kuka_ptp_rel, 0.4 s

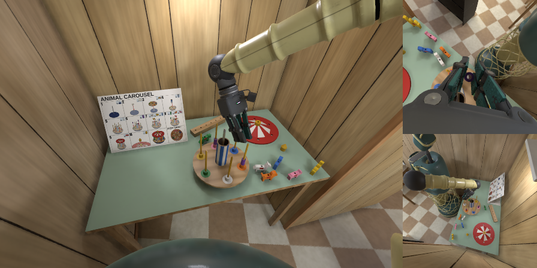R joints 139 21 43 114 -40 -88 17, 547 -120 287, -41 -36 -84, -65 76 -1, 17. Torso joints 581. Base. Head 3 43. Camera 133 3 674, 73 3 -68, 5 -100 0

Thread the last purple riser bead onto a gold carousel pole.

PTP_REL {A1 -2.67, A2 -8.92, A3 6.87, A4 -2.75, A5 -0.76, A6 0.20, A7 -3.95}
GRIP(0.0)
SET_torso({t1 0.9})
